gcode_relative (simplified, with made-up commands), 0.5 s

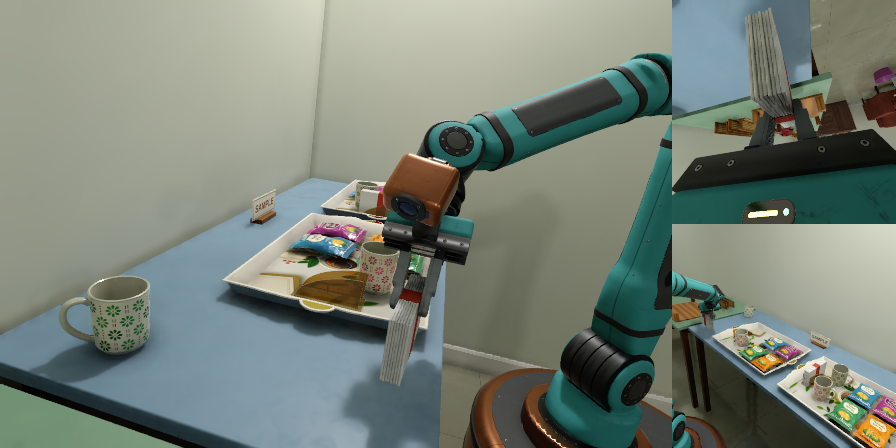R 504 421 128, 7 66 -75, -99 10 0, 25. Camera 506 887 366, 21 -93 -31, -96 -25 11

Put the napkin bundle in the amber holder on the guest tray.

G91 G1 X40.5 Y-49.7 Z11.4 A0.2 B-0.1 C-23.5 S22.4
